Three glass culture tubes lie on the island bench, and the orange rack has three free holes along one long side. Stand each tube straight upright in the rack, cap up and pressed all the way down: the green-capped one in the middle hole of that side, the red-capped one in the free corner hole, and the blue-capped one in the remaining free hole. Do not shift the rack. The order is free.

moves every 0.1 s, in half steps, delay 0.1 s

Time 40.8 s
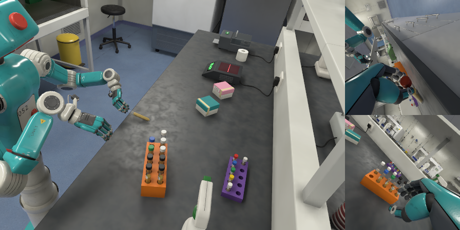C538 R460624380530594517595472485025t510513582i513548582m503548583r492548581l482550572e410625338 L465661457574561472529509595011t509482582i514461583m502461583r492467581l482465572e396650488

L502464464477478521500
L502466462477478521500
L501468460477478521500
L503470458477478521500
L503472458477478521500
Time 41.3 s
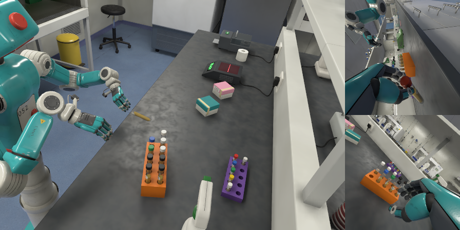C538 R460624380530594517595472485025t510513582i513548582m503548583r492548581l482550572e410625338 L466652447566570473505532595011t509482582i514461583m502461583r492467581l482465572e398650487

L501472458477478521500
L501472458477478523500
L501472458477480523500
L503472458477480521500
L503472458477478521500
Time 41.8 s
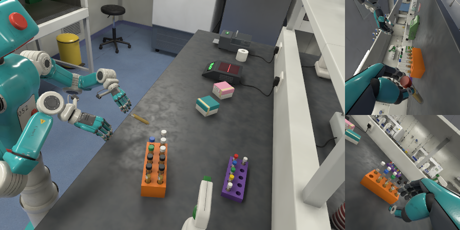C538 R460624380530594517595472485025t510513582i513548582m503548583r492548581l482550572e410625338 L467645436556577470479549585011t509482582i514461583m502461583r492467581l482465572e403651483

L501472458477478521500
L501472458477478523500
L503472458477478523500
L503474460477478521500
L501474460477478521500e528508442
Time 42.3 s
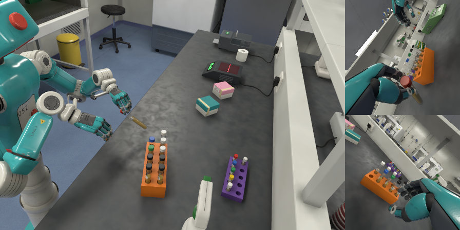C538 R460624380530594517595472485025t510513582i513548582m503548583r492548581l482550572e410625338 L469638424547581464452557567011t509482582i514461583m502461583r492467581l482465572e411654474

L501474460477478521500
L503472458477480521500
L503472460477480521500
L502474462477480521500
L502478464479480519500e521490457
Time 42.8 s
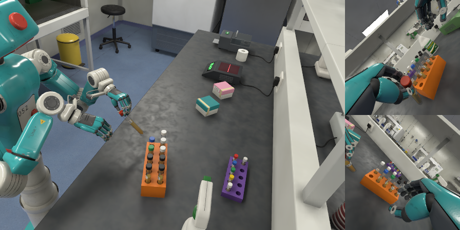C538 R460624380530594518595472485025t510513582i513548582m503548583r492548581l482550572e410625338 L470632413538581456430556544011t509482582i514461583m502461583r492467581l482465572e418655459

L500482472485484515500e520488473
L499484480489490511500e517486485
L499486484e516486493
L499488486e514486499
L500494494e510490505
